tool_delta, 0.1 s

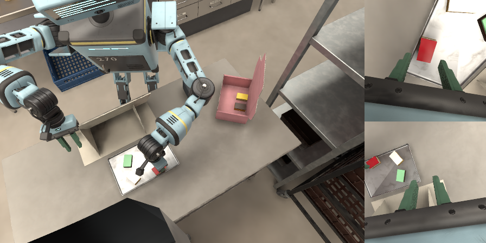R -431 749 304, 15 92 -36, -92 0 -39, 30. L -132 928 284, 0 100 -1, -67 0 74, 55. Base. Camera 1010, -2 88 47, 100 2 0

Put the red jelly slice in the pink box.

R500500500 L499501518500500501497 B500500500
